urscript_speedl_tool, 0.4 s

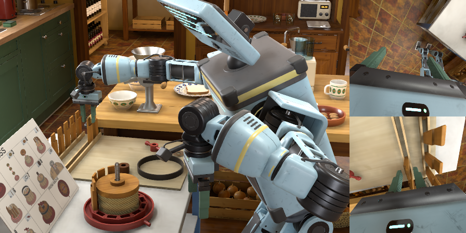R -359 818 2059, 0 100 -1, -98 0 21, 30. L 52 634 1088, 0 100 0, -17 0 98, 110. Base. Camera 944, 0 37 93, 100 0 0

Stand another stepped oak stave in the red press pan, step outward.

speedl(in_tool([-0.001, 0.001, 0.011, 0.00, 0.00, 0.00]), a=5) # right
rq_move(186) # right
speedl(in_tool([0.000, 0.000, 0.000, 0.00, 0.00, 0.00]), a=5) # left
rq_move(0) # left
set_base([0.000, 0.000, 0.000])
